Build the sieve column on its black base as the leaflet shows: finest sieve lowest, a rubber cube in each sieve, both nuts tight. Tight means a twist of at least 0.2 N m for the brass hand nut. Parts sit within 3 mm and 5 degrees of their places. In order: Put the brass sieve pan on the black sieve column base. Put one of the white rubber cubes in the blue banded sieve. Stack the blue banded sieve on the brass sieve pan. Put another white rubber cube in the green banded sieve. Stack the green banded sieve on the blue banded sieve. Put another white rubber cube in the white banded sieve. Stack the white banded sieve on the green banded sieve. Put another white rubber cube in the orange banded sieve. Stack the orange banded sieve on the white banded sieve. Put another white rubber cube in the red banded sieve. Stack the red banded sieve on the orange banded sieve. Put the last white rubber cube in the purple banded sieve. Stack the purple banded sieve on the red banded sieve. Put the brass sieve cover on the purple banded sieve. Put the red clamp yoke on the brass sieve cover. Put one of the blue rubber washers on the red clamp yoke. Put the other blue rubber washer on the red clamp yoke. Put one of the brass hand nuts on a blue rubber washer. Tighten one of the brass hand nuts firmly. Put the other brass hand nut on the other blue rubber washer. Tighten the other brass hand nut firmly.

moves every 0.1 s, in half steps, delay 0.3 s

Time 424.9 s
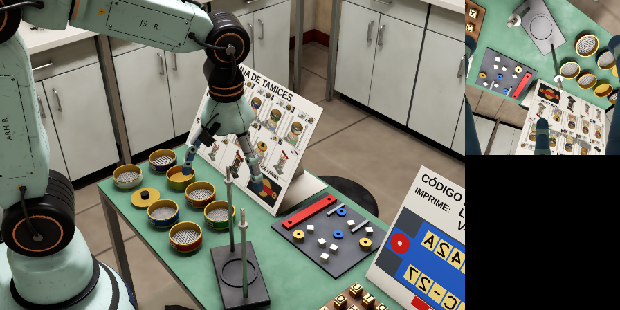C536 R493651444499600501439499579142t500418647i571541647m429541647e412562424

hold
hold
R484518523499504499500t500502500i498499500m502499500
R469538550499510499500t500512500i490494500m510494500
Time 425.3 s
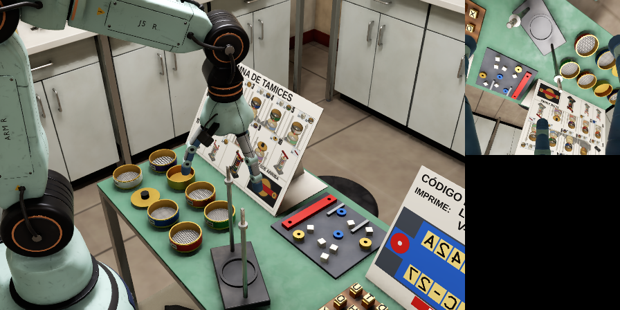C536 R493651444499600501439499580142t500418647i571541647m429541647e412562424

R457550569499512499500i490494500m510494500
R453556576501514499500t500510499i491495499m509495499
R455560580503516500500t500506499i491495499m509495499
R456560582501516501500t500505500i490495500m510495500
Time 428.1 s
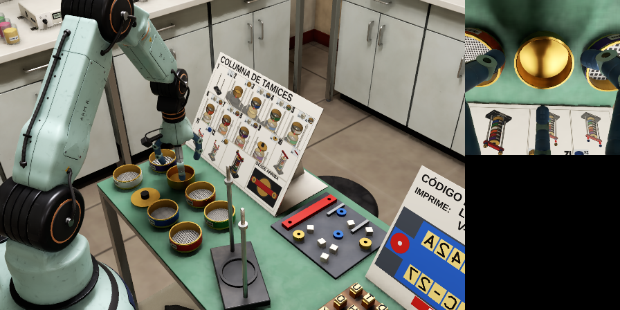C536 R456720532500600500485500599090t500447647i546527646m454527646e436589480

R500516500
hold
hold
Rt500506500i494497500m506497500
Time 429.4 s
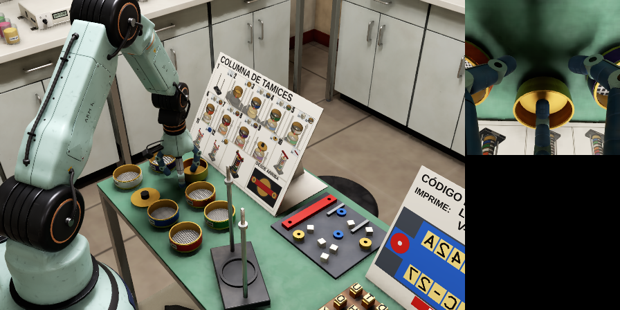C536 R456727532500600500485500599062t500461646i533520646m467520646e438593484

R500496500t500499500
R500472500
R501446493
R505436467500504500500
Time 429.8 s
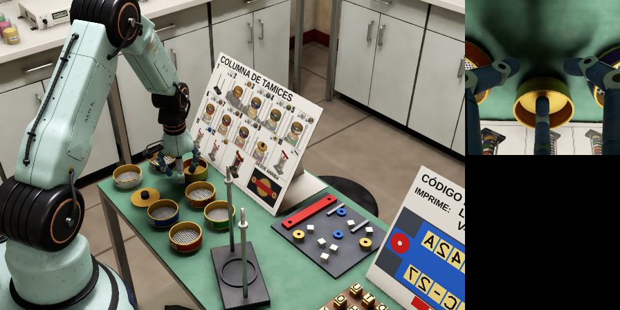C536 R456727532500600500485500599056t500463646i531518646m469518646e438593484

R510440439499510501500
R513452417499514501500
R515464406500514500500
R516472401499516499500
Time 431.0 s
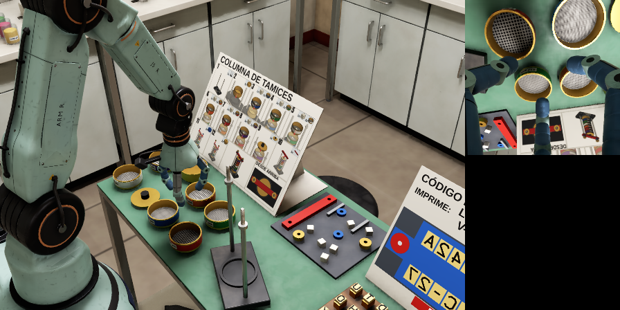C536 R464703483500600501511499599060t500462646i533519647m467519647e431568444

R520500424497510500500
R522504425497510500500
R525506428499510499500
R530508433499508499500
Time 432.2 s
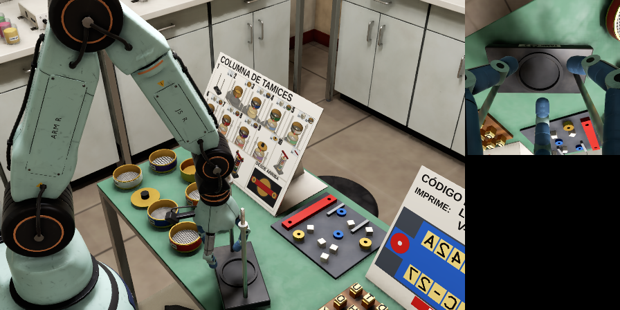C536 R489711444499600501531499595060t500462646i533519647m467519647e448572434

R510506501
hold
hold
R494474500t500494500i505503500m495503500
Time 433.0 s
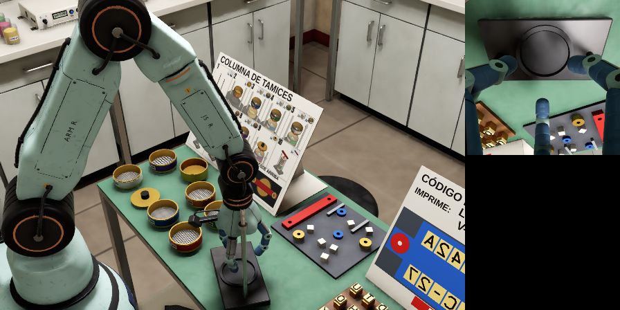C536 R496710445500600500533500594072t500455647i538522647m462522647e450573434

R486434512500502500500
R485436516
R487436523499502501500
R486438539
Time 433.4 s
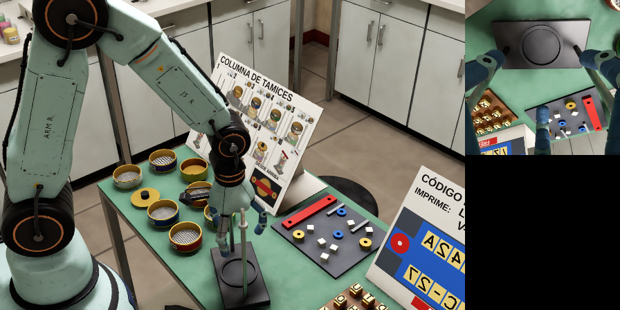C536 R493697446500600500534499594089t500447646i545526647m455526647e439568432

R486444557500502500500
R491464576500502500500
R495486589501502501500
R497506596501502501500
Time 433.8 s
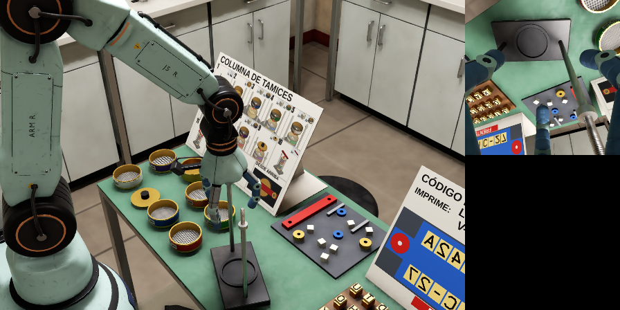C536 R489682455501600500535500594089t500447646i546526647m454526647e425564429

R497518596501502501500
R494528594
R488532594
R482536594503502500500
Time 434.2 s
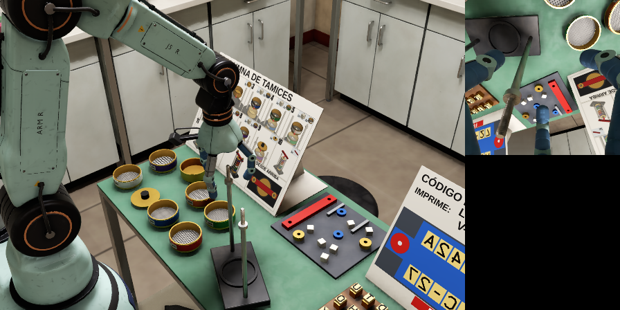C536 R488681475500600499537501593089t500447646i546526647m454526647e430566436

R477542595
R472548591
R466552588
R463554585
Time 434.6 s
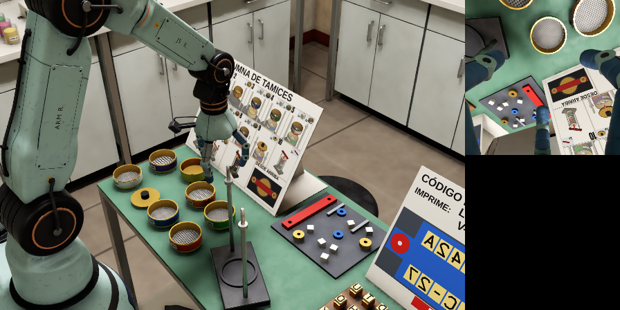C536 R485688493500600499538501593089t500447646i546526647m454526647e435569444

R462554584
R462554584
R463554585503502500500
R466552588
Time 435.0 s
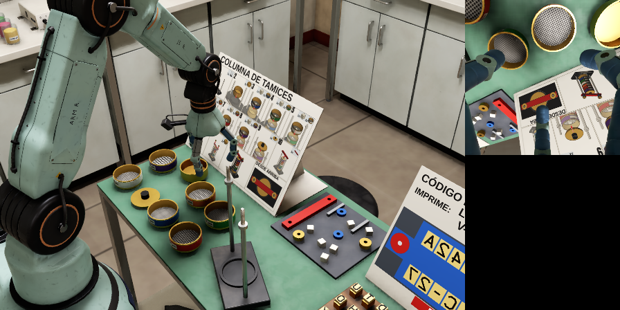C536 R477698512500600499538501593089t500447646i546526647m454526647e439575458

R468548587
R474540574
R480532558
R490518532
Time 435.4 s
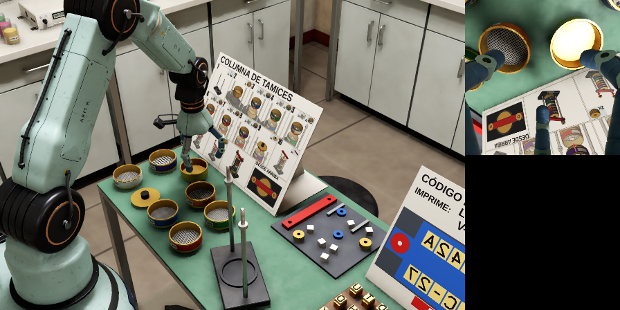C536 R469709530501600499539501592089t500447646i546526647m454526647e440584473

R496506510501500501500
hold
hold
R500518497
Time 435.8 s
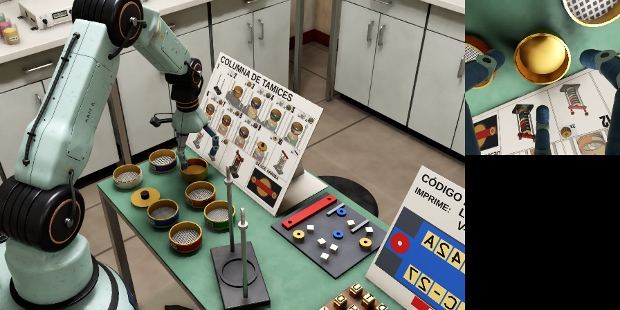C536 R465715540501600499539500592089t500447646i546526647m454526647e439592482

R497534497
R499544499
R500544500
R500536500
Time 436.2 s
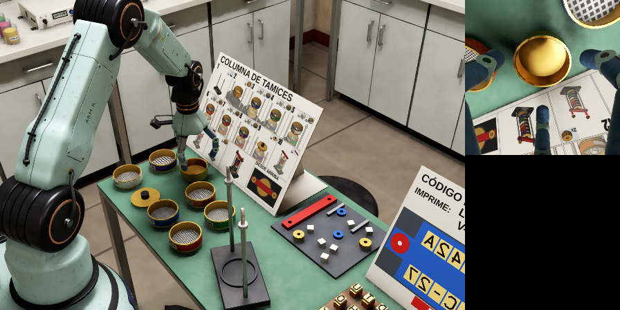C536 R465718540500600500539500592089t500447646i546526647m454526647e440593483

R500526500
R500514500
hold
hold
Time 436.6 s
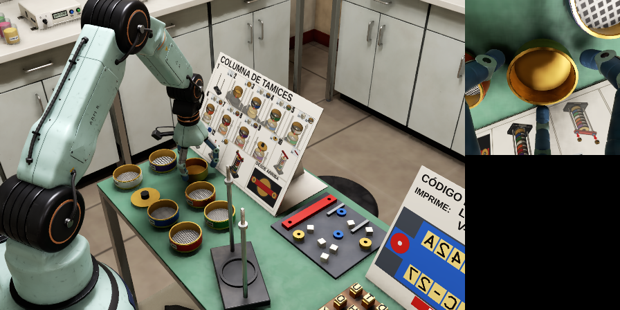C536 R465726540500600500539500592089t500447646i546526647m454526647e442598486

Rt500506500i495497500m505497500
Rt500512500i490494500m510494500
Rt500512500i490494500m510494500
Rt500501500i499499500m501499500
Rt500504499i493496498m506497498
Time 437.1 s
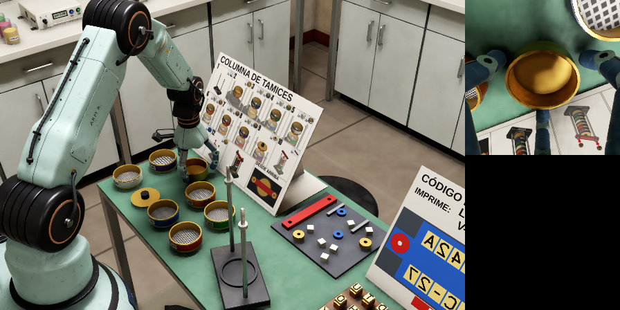C536 R465727540500600500539500592084t500451646i543525647m457525647e442598487

Rt500510498i486492497m513493497
Rt500514498i483489496m517490496
hold
R500494500m515491496
R500470500t500512497
R500444494
R500434465
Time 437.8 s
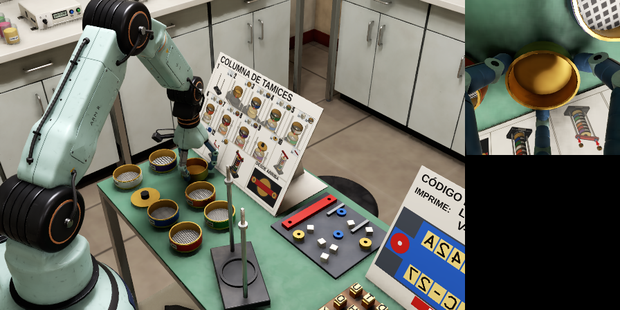C536 R465727540500600500539500592073t500456647i539523647m462522646e442598487

R501440431
R502452408
R500466398
R500474395
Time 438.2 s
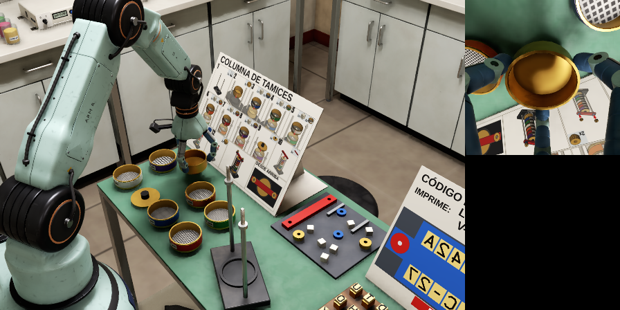C536 R465714533500600500539500592073t500456646i539522647m462522646e439588477

R499478391
R496484391
R494488393
R496490394
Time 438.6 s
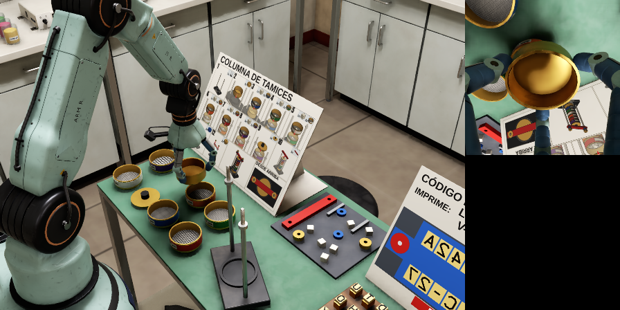C536 R466708513500600501539499592072t500456646i539522647m462522646e438579466

R499494394
R505498399
R509500409
R513502417
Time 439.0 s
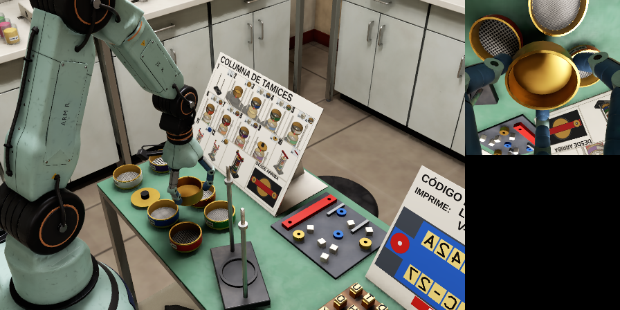C536 R465706490500600501539499592072t500456646i539522647m462522646e434571452

R516502423
R520504424
R524506425
R530506428
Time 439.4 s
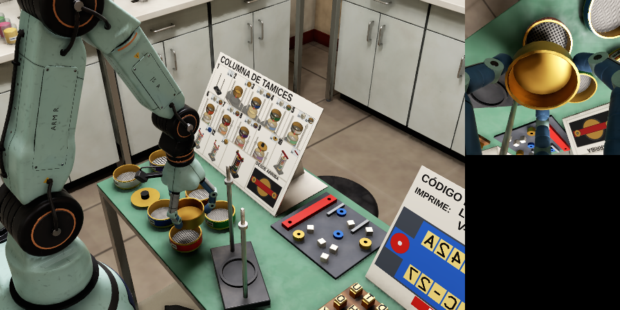C536 R468706468500600501539499592072t500456646i539522647m462522646e433567440

R536508433497498500500
R546514440
R558520450499496499500
R572524465499494499500
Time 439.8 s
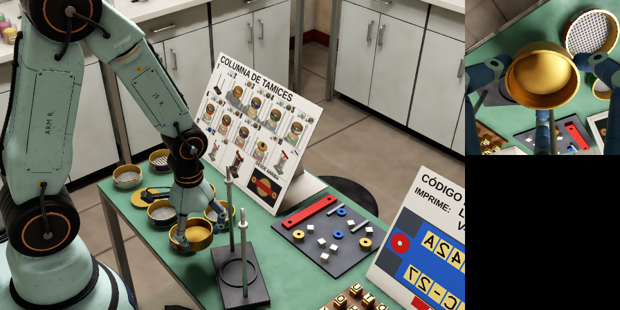C536 R474707453500600501538499592072t500456646i539522647m462522646e436567435

R578526479499494499500
R575526492499494499500
R562520500499494499500
R536512502
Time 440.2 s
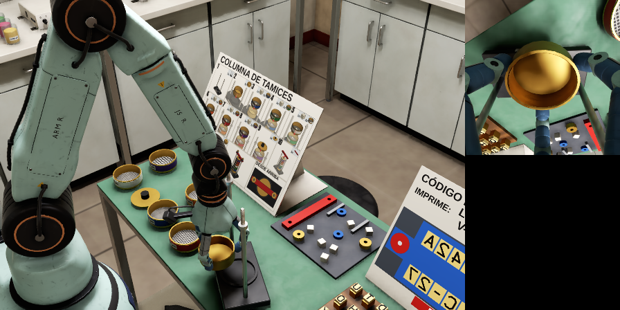C536 R486711445500600501535499594072t500456646i539522647m462522646e444570434

hold
hold
hold
hold
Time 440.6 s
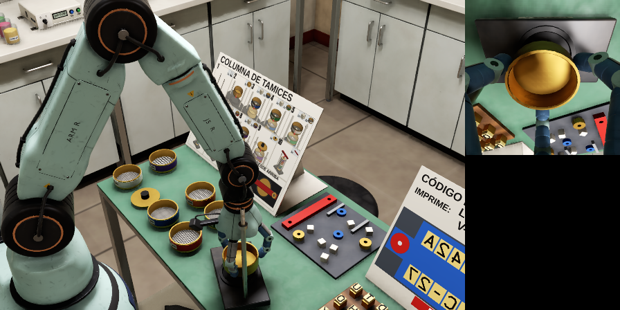C536 R497715445500600500532500595072t500456646i539522647m462522646e455576435

R496514504
R492526506
R493526505
R499520501
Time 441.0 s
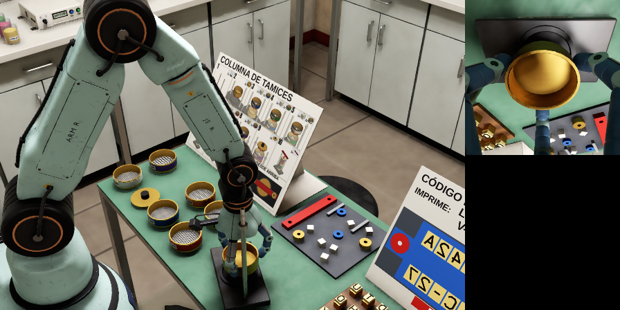C536 R496716445500600500532500595072t500456646i539522647m462522646e456576436

R499518499
R500514500t500510498i487492497m511494498
R500508500t500503500i496497500m504498500
Rt500499500i501501500m499500500
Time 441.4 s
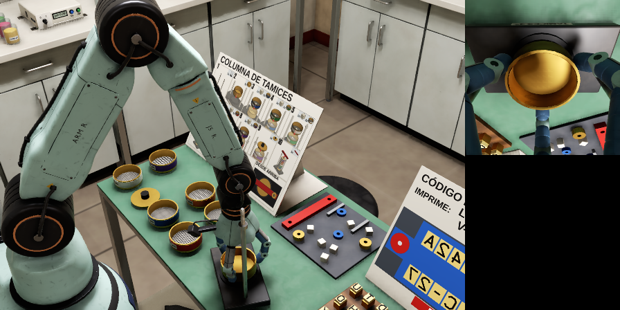C536 R495721446500600500533500595072t500456646i539522647m462522646e459578437

Rt500497500i503502500m497502500
Rt500495500i504502500m496502500
Rt500493500i505503500m494504500
Rt500496500i503502500m495503500
hold
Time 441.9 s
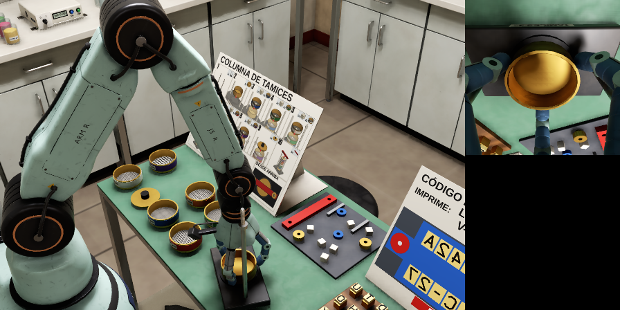C536 R495723446500600500533500595078t500453646i541524647m460523646e460580438

hold
hold
R500472500
R500442500t500506500i495497500m505497500
R496426499t500512500i489494500m511494500
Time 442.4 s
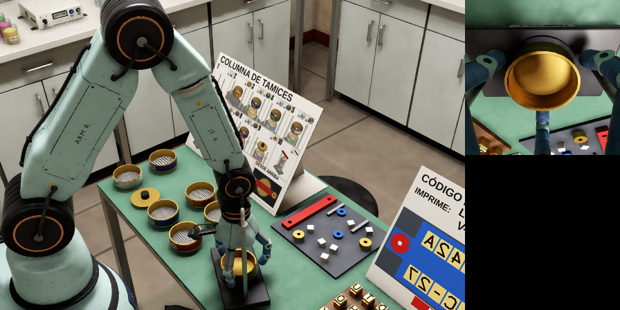C536 R495723446500600500533500595088t500448646i545526647m455526646e460580438

R493424499t500512500m511494500
R491422498t500512500i490494500m510494500
R491422498t500511500i490494500m510494500
R491422498t500511500i489494500m510494500
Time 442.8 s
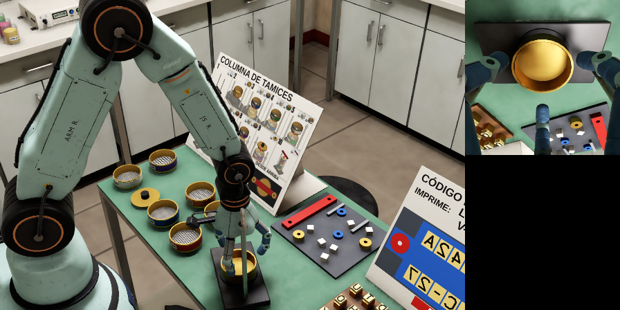C536 R495710446501600500532499595072t500456646i538522647m462522646e448572434

R494422497t500511500i489494500m510494500
R496422499t500501500i498499500m502499500
R500422500499498501500t500506498i492496497m508496497
R511424502t500501500i498499499m502499499
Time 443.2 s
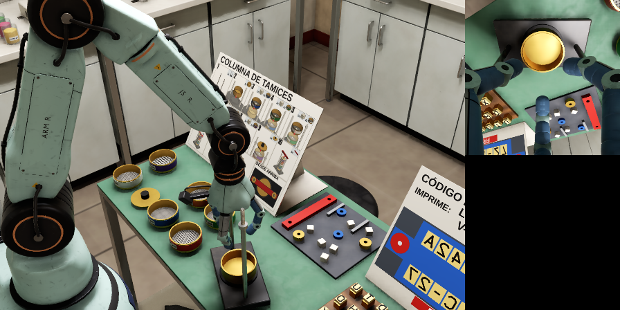C536 R493693445501600501532499595044t500471646i526515647m473515647e432566430

R527432506t500506499i492495498m507496498
R549454509t500509497i489493495m511493496
R564480512t500500501i500500501m499500501
R570504515t500503499i497498499m503498499
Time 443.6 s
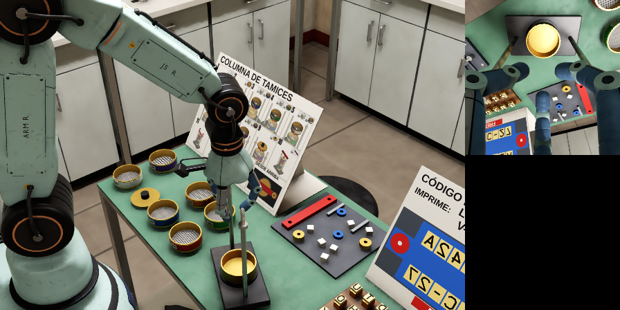C536 R494676445501600500532500595032t500476646i520512645m479512645e424563427

R570520515t500496502i506504503m495503503
R567532515i505503502
R565540518
R563548522
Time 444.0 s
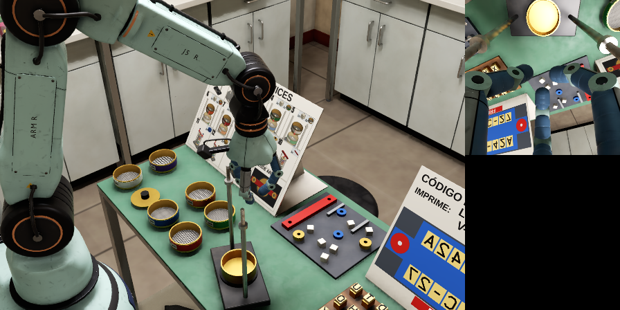C536 R506672448500600500531500595022t500480645i515509644m483510644e432565429

R562560526
R558572528
R553582531
R551586533
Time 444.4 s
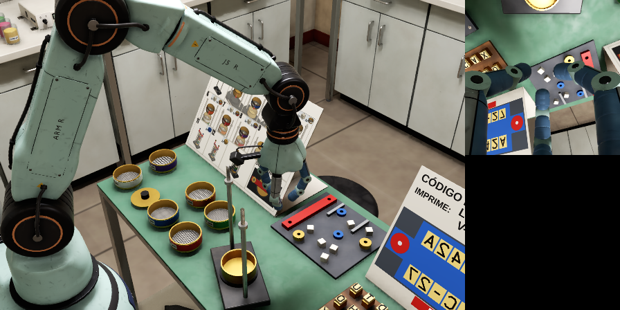C536 R522682453499600500532500595029t500477646i520511646m481511646e452574435

R551586536
R553584537
R556580537
R550566531
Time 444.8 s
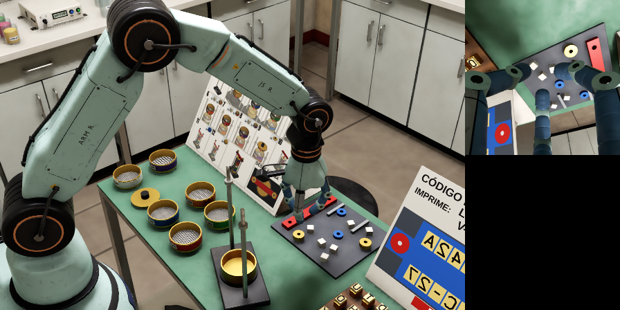C536 R532698458499600500532501595030t500477646i520512646m481511646e464583439

R541548523
R523524513
R506508505
hold
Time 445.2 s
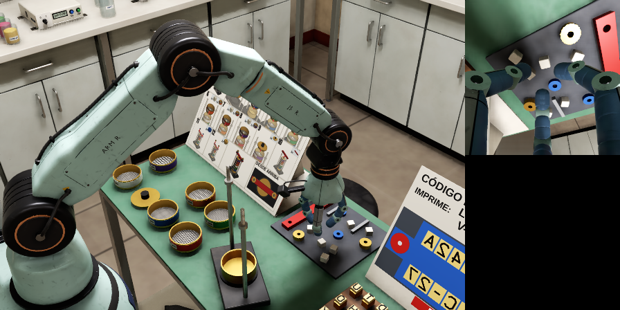C536 R544716467499600500532501595030t500477646i520512646m481511646e479600446

hold
R493514496
R485528492
R490530493
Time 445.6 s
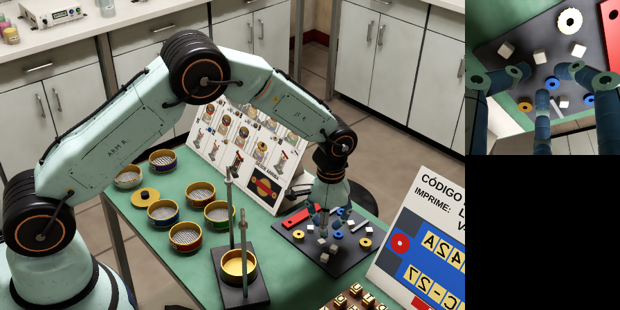C536 R546718468500600500532500595030t500477646i520512646m481511646e480601447

R494528497
R500524500
R501520501
hold
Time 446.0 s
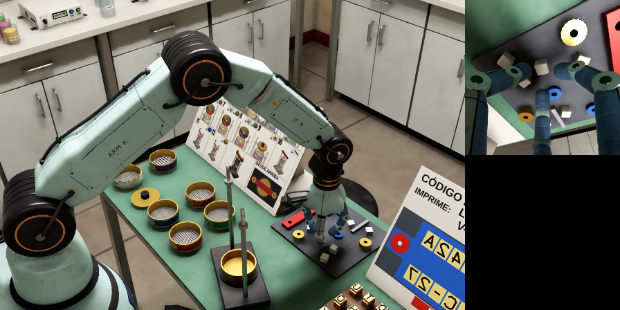C536 R544722467500600500532500595030t500477646i520512646m481511646e481602447

R500502500
Rt500504500i497498500m504498500
hold
Rt500504500i496498500m504498500
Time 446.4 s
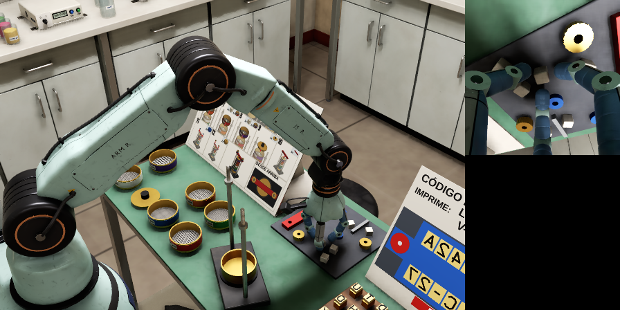C536 R544727467500600500532500595030t500477646i520512646m481511646e482604447

Rt500504500i496498500m504498500
Rt500504500i496498500m504498500
Rt500504500i496498500m504498500
Rt500500501i496498500m500499500
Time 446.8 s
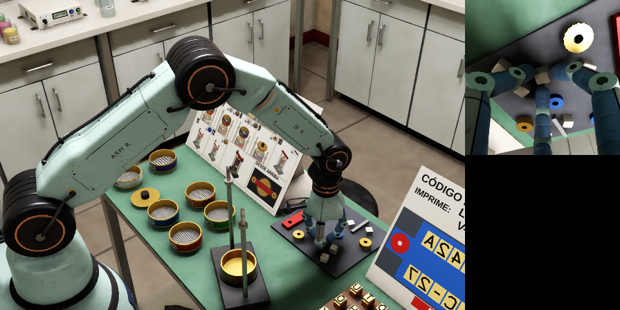C536 R544726467500600500532500595022t500481646i517510646m484509646e482604447

Rt500501499i499499499m501499499
Rt500504498i496497497m506496497
R500502500
Rm505497498
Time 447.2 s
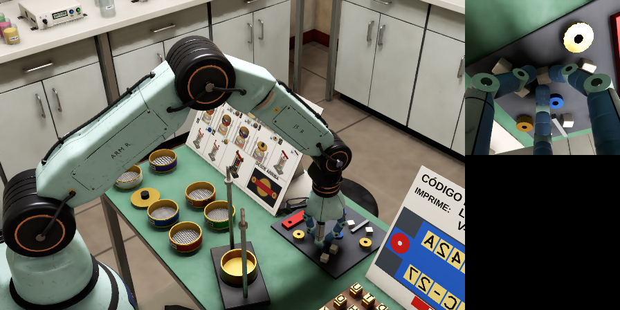C536 R544726467500600500532500595016t500484647i514508647m486508647e482604447

Ri497498499
R500498500
R500478500
R494458503
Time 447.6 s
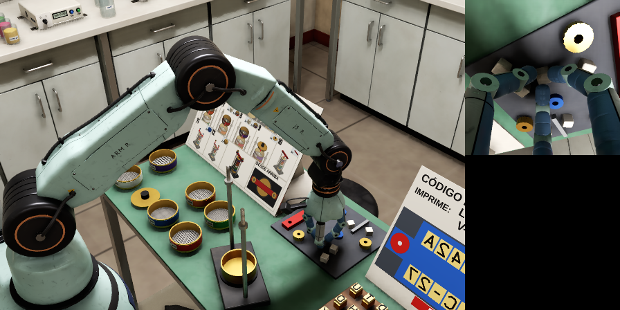C536 R544726467500600500532500595014t500484646i513507646m487508646e482604447

R472446516t500504498i496498498
R443448530500498500500
R421460542500496500500
R408474549t500504498i495497497m505496497
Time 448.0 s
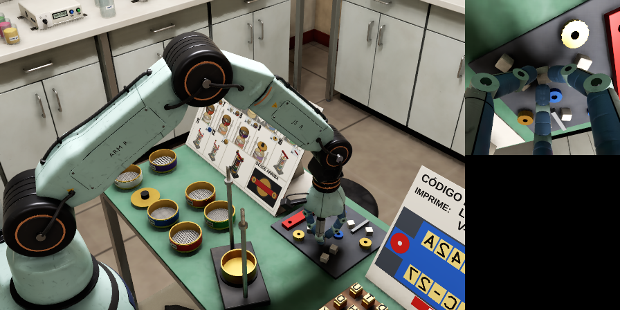C536 R543720467500600500532500595015t500484646i513508646m487508646e478599447

R401484548500496503500t500505498i494497497m506496497
R399492544500494503500
R394500537501494501500i495497498m506496497
R394504531501496501500
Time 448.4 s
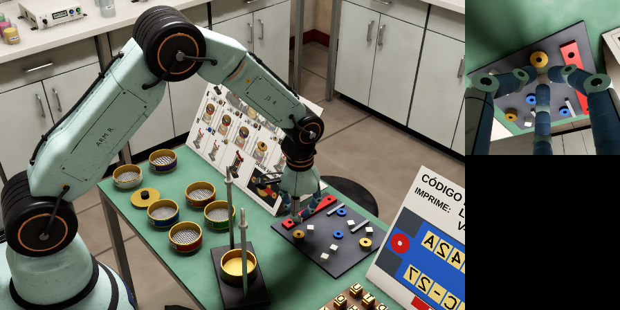C536 R525712477501600500529500596014t500485646i513508646m487508646e466588450

R392508527501494501500
R392508527499494501500
R391508526499494501500
R391506526501494501500
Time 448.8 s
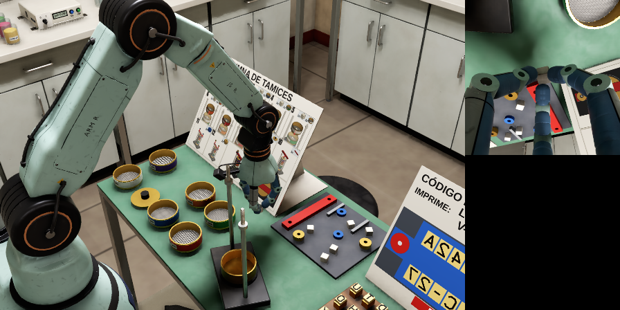C536 R505712483501600500526500597014t500485646i513508646m487508646e457582453

R392504524501494501500
R389504524500494503500
R391504526500494503500
R395504524501494501500
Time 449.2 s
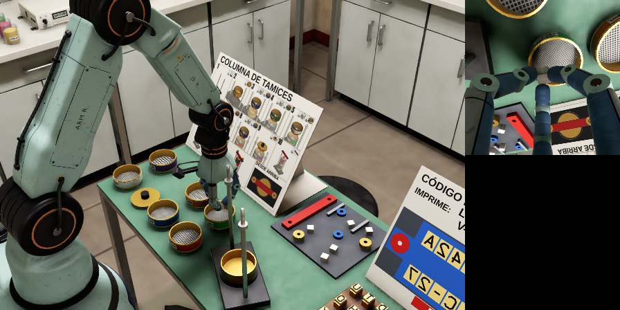C536 R481714489501600500522500598014t500485646i513508646m487508646e446577456

R412502520501494501500
R431502516
R461502511500498503500
hold
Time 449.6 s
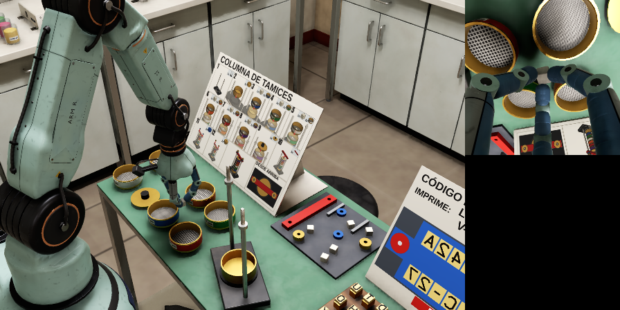C536 R455715494501600500516500599014t500485646i513508646m487508646e433574459

R500500500
hold
R500504500
R500520500
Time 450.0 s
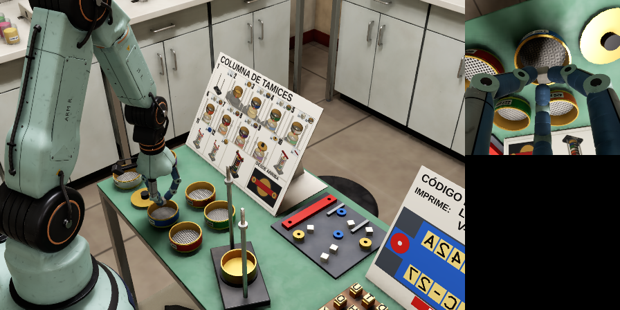C536 R448715496500600500515500599014t500485646i513508646m487508646e431574460

R499538499
R499542499
R500536500
R500526500
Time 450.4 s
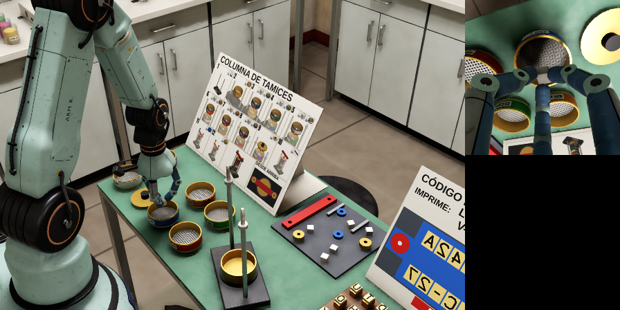C536 R448718496500600500515500599014t500485646i513508646m487508646e433576463

R500518500t500504499i497497498m504497498
R500510500t500501499i499499499m502499499
Rt500499500i501501500m499501500
Rt500498500i501501500m498501500
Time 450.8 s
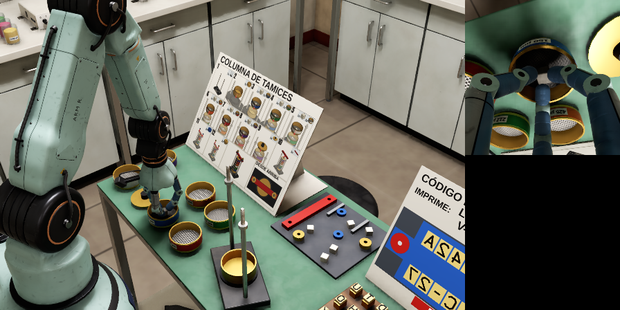C536 R448725496500600500515500599014t500485646i513508646m487508646e436579468

Ri501501500
hold
R500498500t500498500i502501500m497501500
R500488500i502501500
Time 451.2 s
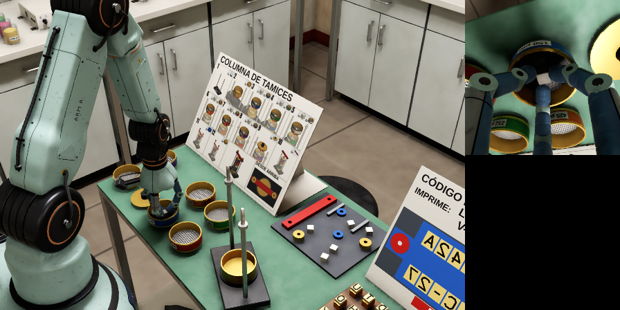C536 R448726496500600500515500599017t500483646i514508646m486509646e436580469

R500478500t500498500m497501500
R499474499m498501500
R500476497t500494500i506503500m495503500
R500484500t500482500i516509500m485509500
Rt500475500i525514500m476514500
